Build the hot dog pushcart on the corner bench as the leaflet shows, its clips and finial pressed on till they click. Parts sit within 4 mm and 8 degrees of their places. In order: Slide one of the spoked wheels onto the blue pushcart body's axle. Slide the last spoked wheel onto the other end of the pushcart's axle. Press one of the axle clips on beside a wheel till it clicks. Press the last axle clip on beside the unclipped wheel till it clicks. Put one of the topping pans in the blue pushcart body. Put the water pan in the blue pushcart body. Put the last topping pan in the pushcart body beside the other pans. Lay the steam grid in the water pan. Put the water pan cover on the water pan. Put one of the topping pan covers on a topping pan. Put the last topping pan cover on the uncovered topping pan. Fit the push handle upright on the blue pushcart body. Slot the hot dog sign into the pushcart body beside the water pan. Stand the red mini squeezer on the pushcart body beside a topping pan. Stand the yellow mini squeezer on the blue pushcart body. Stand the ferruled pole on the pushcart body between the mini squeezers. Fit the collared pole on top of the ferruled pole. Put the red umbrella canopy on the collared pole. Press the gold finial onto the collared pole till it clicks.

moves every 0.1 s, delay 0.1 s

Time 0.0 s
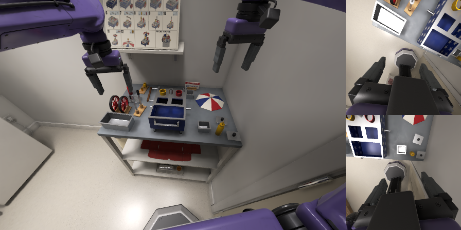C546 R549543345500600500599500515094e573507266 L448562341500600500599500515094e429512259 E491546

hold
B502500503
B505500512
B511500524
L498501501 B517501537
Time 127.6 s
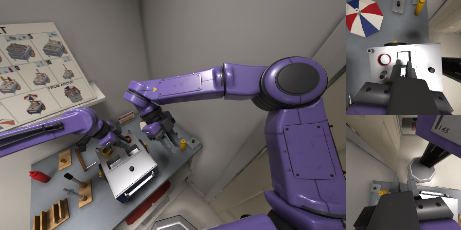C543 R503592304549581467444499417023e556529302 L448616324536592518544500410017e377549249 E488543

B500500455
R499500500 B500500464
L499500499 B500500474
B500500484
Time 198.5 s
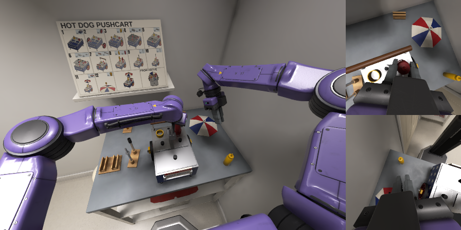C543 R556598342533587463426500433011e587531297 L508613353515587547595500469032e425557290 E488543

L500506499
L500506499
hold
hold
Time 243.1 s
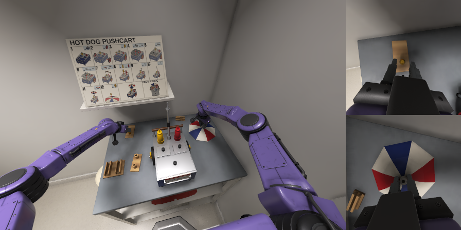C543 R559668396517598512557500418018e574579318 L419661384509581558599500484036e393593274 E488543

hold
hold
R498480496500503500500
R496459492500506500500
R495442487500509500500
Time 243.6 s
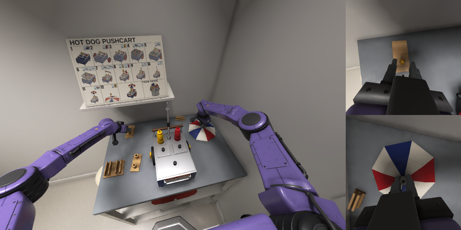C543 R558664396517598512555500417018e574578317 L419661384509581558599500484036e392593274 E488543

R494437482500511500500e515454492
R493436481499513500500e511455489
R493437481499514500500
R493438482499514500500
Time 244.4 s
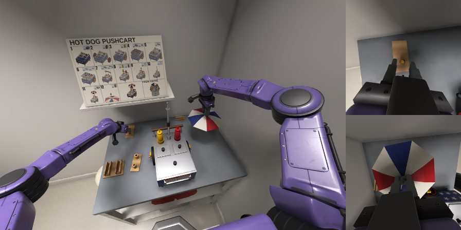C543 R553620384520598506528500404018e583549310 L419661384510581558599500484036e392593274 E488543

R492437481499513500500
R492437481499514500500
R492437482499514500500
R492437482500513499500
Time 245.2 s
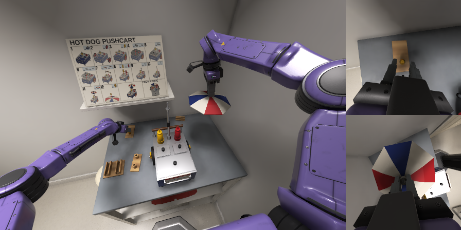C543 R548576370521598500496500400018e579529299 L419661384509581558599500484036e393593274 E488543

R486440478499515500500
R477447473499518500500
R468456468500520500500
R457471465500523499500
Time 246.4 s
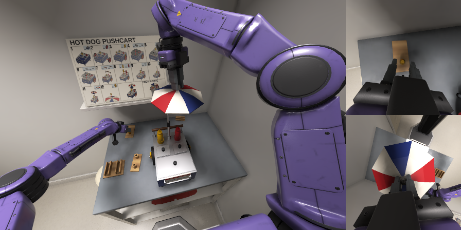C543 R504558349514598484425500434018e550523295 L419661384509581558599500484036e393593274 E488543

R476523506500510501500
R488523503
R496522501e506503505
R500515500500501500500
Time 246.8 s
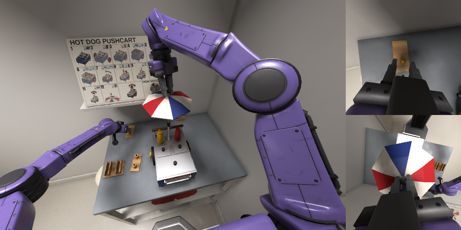C543 R495566351512598483418500443018e544529299 L419661384510581558599500484036e393593274 E488543

hold
hold
R499500500
hold
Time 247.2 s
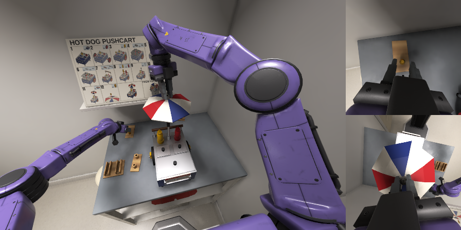C543 R495569351512598483417500444018e545529300 L419661384509581558599500484036e393593274 E488543

hold
R501502500
R501504500
R501506500
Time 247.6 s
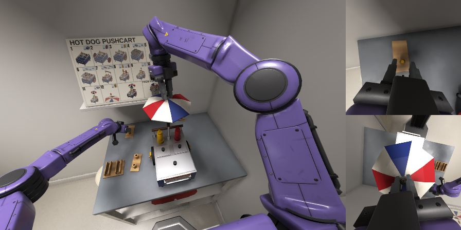C543 R495570351512598483417500444018e545529300 L419661384509581558599500484036e393593274 E488543

R500507500
R500507499
R500507499
R500506500
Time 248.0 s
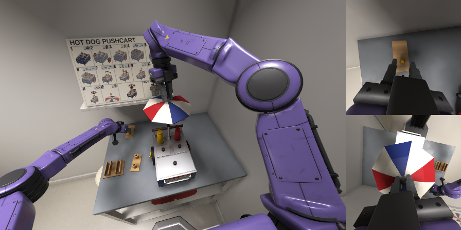C543 R495572351512598483417500444018e546529300 L419661384510581558599500484036e393593274 E488543

R500506500
R500506500
R501507500
R501507500
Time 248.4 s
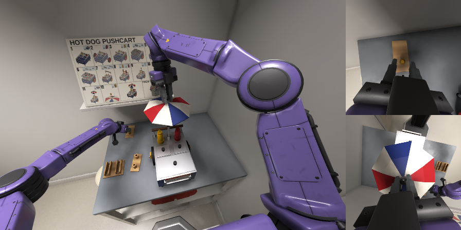C543 R495575351512598483417500444018e547530301 L419661384510581558599500484036e393593274 E488543

R500507500
R500506500
R500506499
R500506499
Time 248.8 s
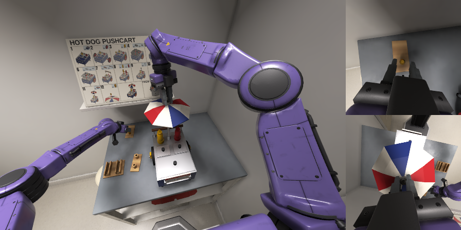C543 R495577351512598483417500444018e548531302 L419661384509581558599500484036e393593274 E488543

R500507500
R500506500
R500507500
R500506499
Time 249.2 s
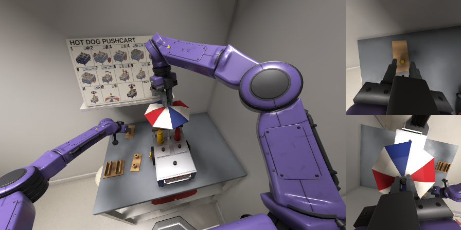C543 R495580351512598483417500444018e549531302 L419661384509581558599500484036e393593274 E488543

R500505499
hold
hold
R500500500500500500510 L500511503
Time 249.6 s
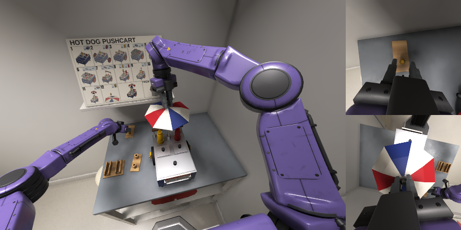C543 R495581351512598483417500444018e549532303 L419661384509581558599500484036e393593274 E488543

R500497500500500500506 L500522507
R500483502 L500528509
R502468504 L500525509
R515462506 L500518506
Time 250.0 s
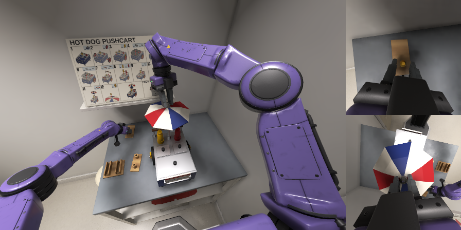C543 R495578351512598483417500444024e549531302 L419668386510581558599500484036e396596276 E488543

R533467507 L500513503
R550479509 L501506502
R562490512 L502503501500500501464
R567499514
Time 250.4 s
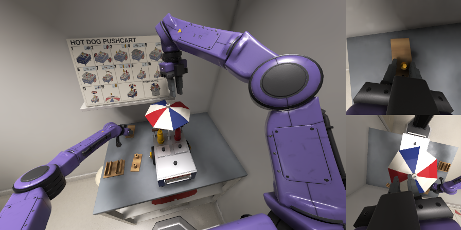C543 R508567355512598483417500444024e552527300 L419673388510581558599500484036e401599279 E488543

R567503514 L500500500500500500500
R565508513 L499500500
R563513512
R562519512
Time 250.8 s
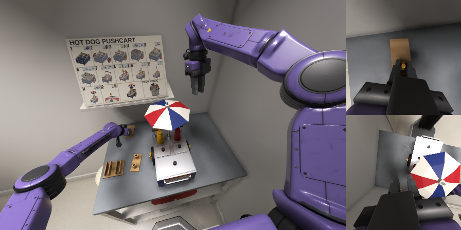C543 R531569359511598483417500444024e567526298 L419673388509581558599500484019e401599279 E488543

R558522511
R540517508
R519509504
hold
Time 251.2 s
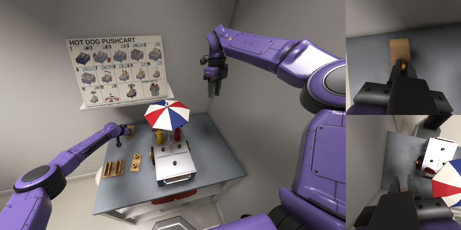C543 R549576363511598483417500444024e579528297 L419673388509581558599500484019e400599278 E488543

hold
hold
L505481495e488492495
L511462489501499500500e476482489
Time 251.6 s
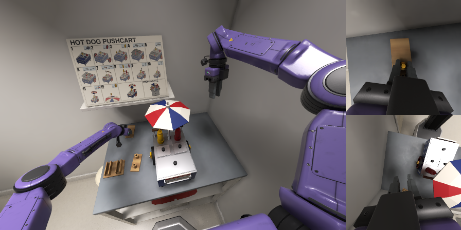C543 R550576363512598483417500444024e581529298 L419673388510581558599500484019e401599279 E488543

L518446482e470474486
L522444476500498500500e472472484
L526445473e477473486
L528446473e481475487
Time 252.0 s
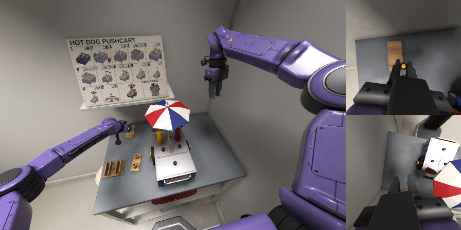C543 R550576363512598483417500444024e580529298 L425655381508580559599500486019e392591274 E488543

R501500500 L530446474e486477490
L529446475
L528444476500499500500
L527443478500498500500
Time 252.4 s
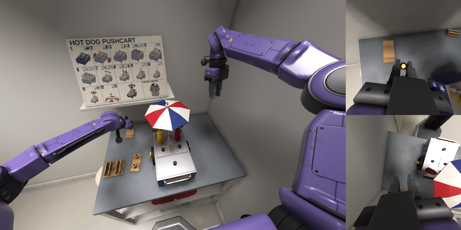C543 R550576363512598483417500444024e580529297 L435636372508580559599500486019e386583270 E488543

L526442480500498499500e498475498
Re498498498 L525441481500498499500e501476500
L525440483500498500500e504474502
L525439484500498501500e509469506
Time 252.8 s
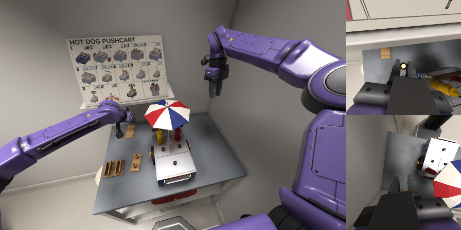C543 R550576363512598483417500444024e580529297 L444615365507580560599499489019e384573269 E488543

L527441486499499502500e514468509
L531442487498499502500e519467512
L537446489e524468514
L542449490499499500500e528468515
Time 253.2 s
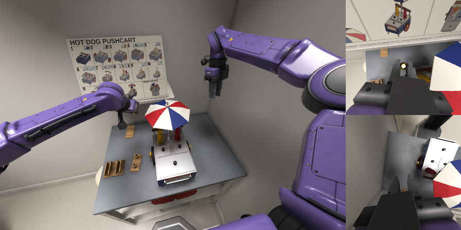C543 R550576363512598483417500444024e580528297 L455594360505581559600501491019e389563272 E488543

L547454490500499499500e532469515
L550458490500498499500e535470514
L554464490e539472514
L557468491500499499500e544474514
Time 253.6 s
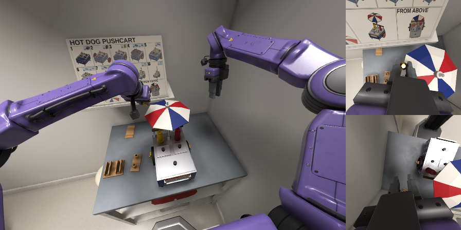C543 R550576363512598483417500444024e580528297 L471578356504581558600500493019e399551277 E488543

L561475492e548477513
L559481493500499500500e549481511
L541489495
L520495497
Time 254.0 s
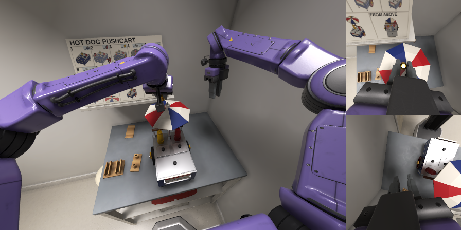C543 R550576363512598483417500444024e580528297 L492569353503581558600500494019e416543282 E488543

hold
hold
hold
hold
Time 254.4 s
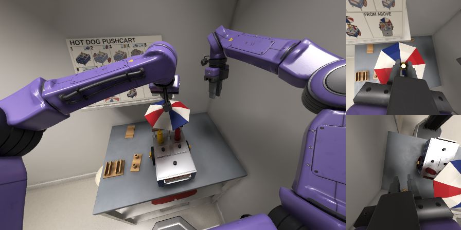C543 R550576363512598483417500444024e580528297 L495569353503581558600500494019e421541282 E488543

hold
L502500500
hold
hold
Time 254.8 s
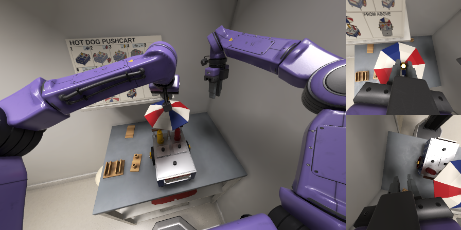C543 R550576363512598483417500444024e580528297 L495569353503581558600500494019e420541282 E488543

hold
hold
hold
L501501499
L500503499
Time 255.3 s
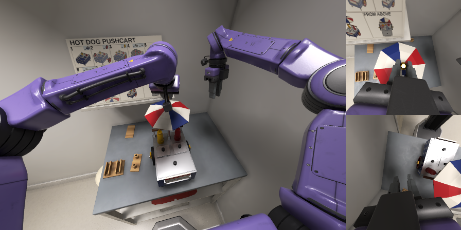C543 R550576363512598483417500444024e580528297 L495569353503581558600500494019e421541282 E488543

L500505499
L499506499
L499507499
L500507499
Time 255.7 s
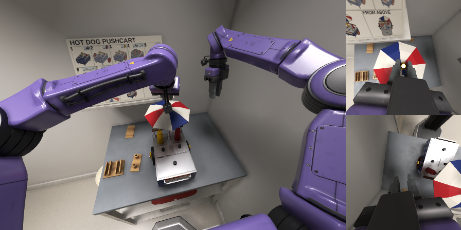C543 R550576363512598483417500444024e580528297 L495570353503581558600500494019e420542282 E488543

L500507499
L500507499
L500507500
L500506500
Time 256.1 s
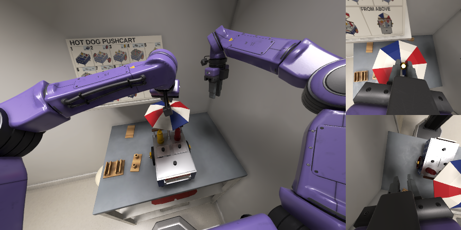C543 R550576363512598483417500444024e580528297 L495573352503581558600500494019e420542283 E488543

L500500500
hold
hold
hold
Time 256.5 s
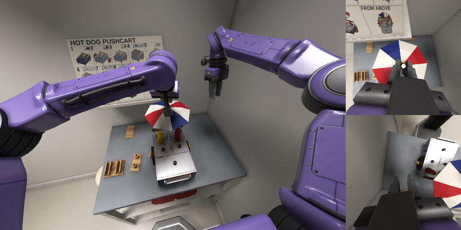C543 R550576363512598483417500444024e580528297 L495573353503581559600500494019e420542283 E488543

hold
hold
L500502499
L499503499500499499500
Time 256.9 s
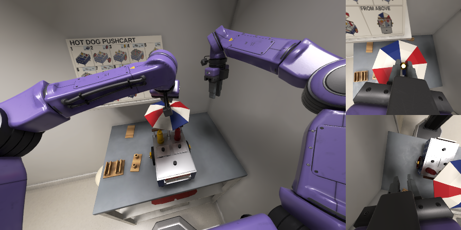C543 R550576363512598483417500444024e580528297 L495573352503581558600500494019e420542283 E488543

hold
hold
hold
hold
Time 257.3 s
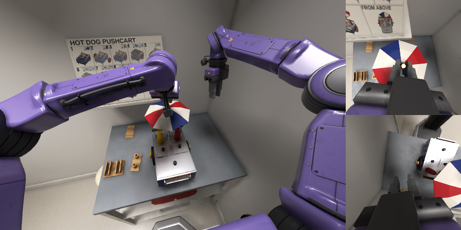C543 R550576363512598483417500444024e580528297 L495573352504581559600499495019e419542282 E488543

L500500501
L500498501
hold
L499499500
L499502500
